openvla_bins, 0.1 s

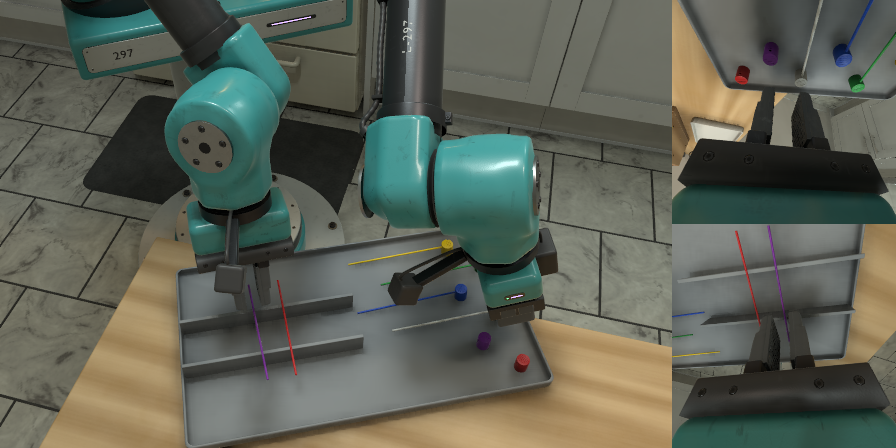R -90 67 723, 6 82 57, -97 19 -16, 14. L 184 81 721, 29 60 75, -8 -77 64, 22. Camera 659, 0 -65 -76

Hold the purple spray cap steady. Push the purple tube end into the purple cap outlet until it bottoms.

128 128 128 128 128 128 38 126 133 127 127 123 124 60
